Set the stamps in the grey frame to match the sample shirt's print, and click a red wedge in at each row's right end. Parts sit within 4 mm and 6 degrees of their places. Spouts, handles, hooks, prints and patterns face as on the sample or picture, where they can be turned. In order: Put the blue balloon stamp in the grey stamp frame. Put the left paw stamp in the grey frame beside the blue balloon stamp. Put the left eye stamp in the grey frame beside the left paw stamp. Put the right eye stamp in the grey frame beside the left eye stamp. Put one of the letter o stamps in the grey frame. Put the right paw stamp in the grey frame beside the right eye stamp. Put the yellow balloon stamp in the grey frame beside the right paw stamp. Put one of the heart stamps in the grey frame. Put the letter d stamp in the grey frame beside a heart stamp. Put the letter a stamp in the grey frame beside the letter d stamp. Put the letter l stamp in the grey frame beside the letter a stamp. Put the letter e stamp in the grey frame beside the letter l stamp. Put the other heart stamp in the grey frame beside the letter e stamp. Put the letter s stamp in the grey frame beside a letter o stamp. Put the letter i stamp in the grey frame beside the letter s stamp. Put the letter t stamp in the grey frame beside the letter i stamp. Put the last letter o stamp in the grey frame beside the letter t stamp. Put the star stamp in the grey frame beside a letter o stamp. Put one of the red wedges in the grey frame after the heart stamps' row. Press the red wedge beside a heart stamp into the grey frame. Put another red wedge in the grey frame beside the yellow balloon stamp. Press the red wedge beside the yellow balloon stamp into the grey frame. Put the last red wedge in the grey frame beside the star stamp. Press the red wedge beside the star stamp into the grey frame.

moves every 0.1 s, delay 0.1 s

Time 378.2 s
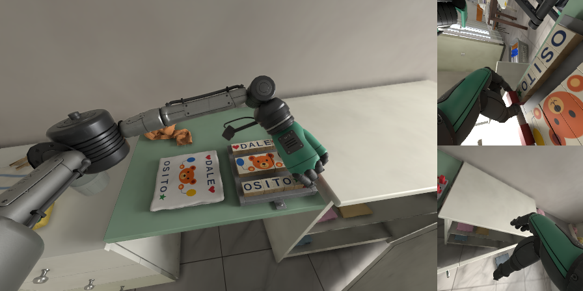C544 R612515258499600500524500597096t515488623i521606624m504606625r487607622l472604602e601504159 L545581304557582506487501599016t516475624i515434626m507455563r490458556l478458551e438545304 E515528

Lt499502500i500498500
L500498500t500503500i500497500
L500493500500499501500
L500486500499497504500t500501500i500497500m500501504r500502502l500501501e502487502
L499479502498492510500m500502507r500502506l501502505
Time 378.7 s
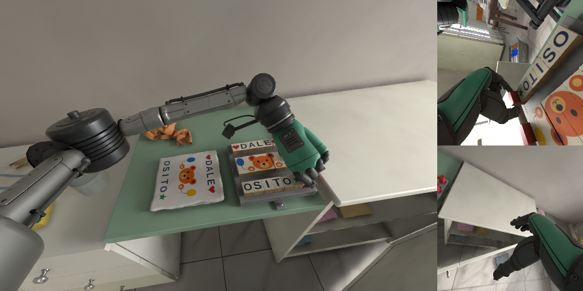C544 R612515258499600500524500597096t515488623i521606624m504606625r487607622l472604602e601504159 L545580304556583506486501599020t515478624i515430626m507455563r490458556l478458551e438544304 E515528

L499475504497486516500i500498500m499501508l500501504
L499481506494481522500m499500506l501501503
L499490507491477525500m500500502r500500502l500500502
L498497508489476525500m500500502r500500502e522478500
L498499508489478523500m500500502l500500502
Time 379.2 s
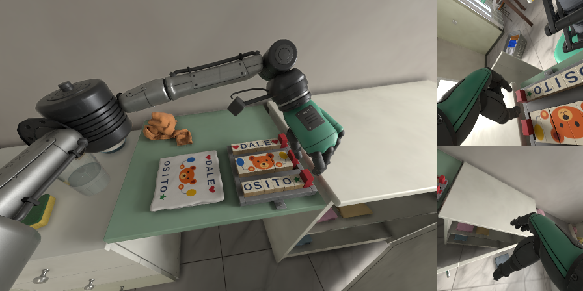C544 R612515258499600500524500597096t515488623i521606624m504606625r487607622l472604602e601504159 L543572307523597509458502591021t515478624i515428626m506457571r490460562l478460556e444533305 E515528

L498501507491484517500r500500502
L499504504493489511500m500499502r500500502l501500502
L499505502496494506500t500501500r500500502
L499507501m500500501r500500502
L500508501l500500501
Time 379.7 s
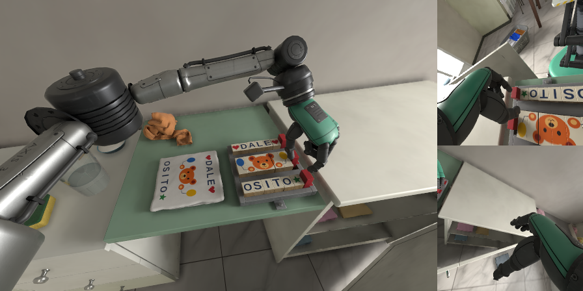C544 R612516258499600500524500597096t515488623i521606624m504606625r487607622l472604602e601504159 L542574309499600498439501580021t515478624i515428626m506456574r490460565l479460558e451529304 E515528

L500509500
L500510499l500501501
L500511500
L500514501
L500517502
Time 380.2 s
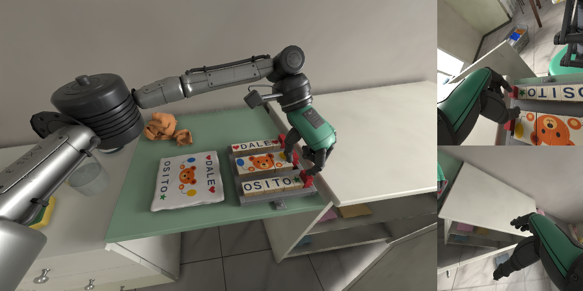C544 R612516258499600500524500597096t515488623i521606624m504606625r487607622l472604602e601504159 L542577309500600498439502580021t515479624i515429625m506457574r490460566l478461560e452531305 E515528

L499518502
Li500498501
hold
Li500496502
Li500495502
L498513503t500506500i500487502
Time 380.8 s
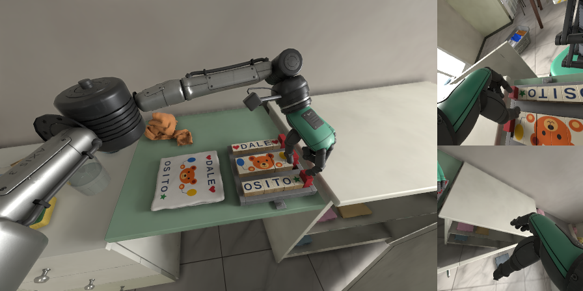C544 R612516258499600500524500597096t515488623i521606624m504606625r487607622l472604602e601504160 L542578309502600497439504579020t515479624i515431624m506457574r490460566l478461560e452532305 E515528

L498508502t500512500i500479501e500496500
L499502502t500517500i500471500
L500496499t500517500i501464498
L500489499502499501500t500512500i501466496
L497481503502497500500i500493499
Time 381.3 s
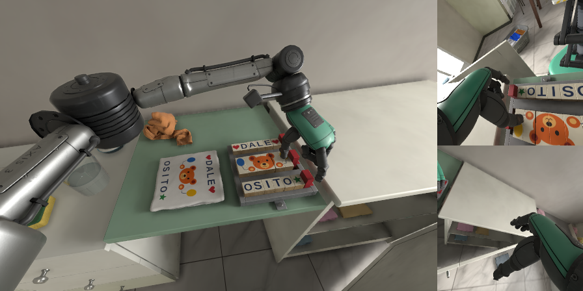C544 R612515258499600500524500597096t515488623i521606624m504606625r487607622l472604602e601504159 L542576309500600498439501579058t515498624i516394623m506457574r490460566l478461560e451530304 E515528

L488480512501490500500i499510502
L478480524500481500500i499514503e470487500
L468484537500471500500i499509501e458487499
L461491545500464500500e451490496
L456498550500460501500e450495493
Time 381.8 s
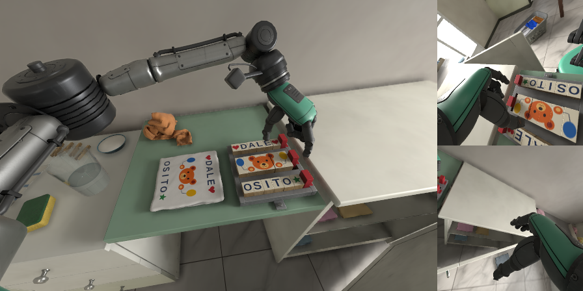C544 R612515258499600500524500597096t515488623i521606624m504606625r487607622l472604602e601504159 L532568320500600499418500557055t515501624i515405625m506457574r490460566l478461560e441525304 E515528

L455500552500458500500e453494490
L456500551500459500500e458494488
L458500549500461500500e466492488
L464501541500467500500
L474500531501475500500
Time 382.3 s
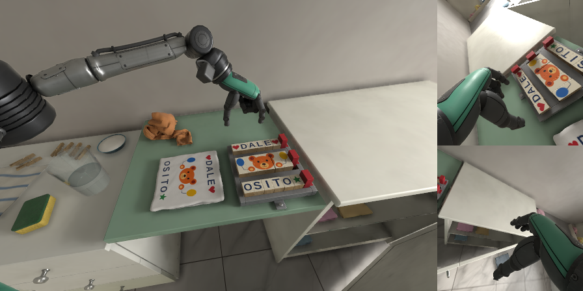C544 R612515258499600500524500597096t515488623i521606624m504606625r487607622l472604602e601504159 L511568345500600498400500491055t515501624i515406625m506457574r490460566l478461560e419522300 E515528

L485500519501485500500
L493500508500493501500
hold
L501500500
L501500500
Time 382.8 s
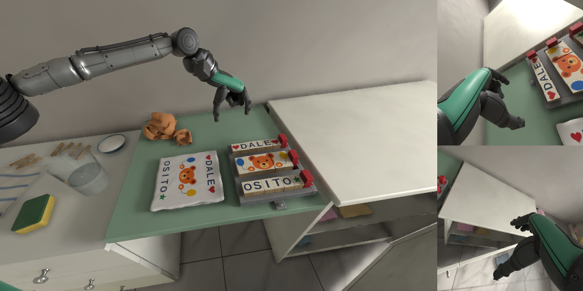C544 R612515258499600500524500597096t515488623i521606624m504606625r487607622l472604602e601504159 L505568352500600498404499472055t515501624i515406625m506457574r490460566l478461560e414521297 E515528

hold
hold
hold
hold
hold
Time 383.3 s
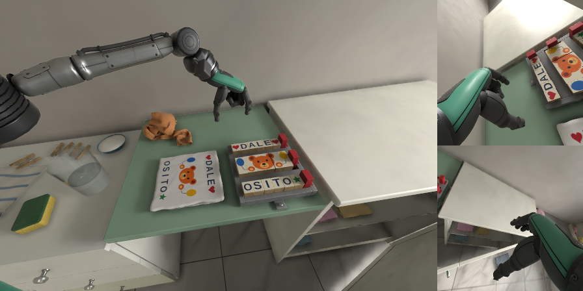C544 R612515258499600500524500597096t515488623i521606624m504606625r487607622l472604602e601504159 L505568352500600498404499473055t515501624i515406625m506457574r490460566l478461560e414521298 E515528

hold
hold
hold
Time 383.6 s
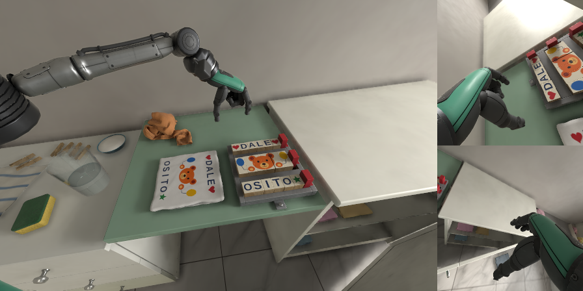C544 R612515258499600500524500597096t515488623i521606624m504606625r487607622l472604602e601504159 L505568352500600498404499473055t515501624i515406625m506457574r490460566l478461560e414521298 E515528

hold
hold
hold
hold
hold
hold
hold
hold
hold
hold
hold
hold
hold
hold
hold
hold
L500500500
done
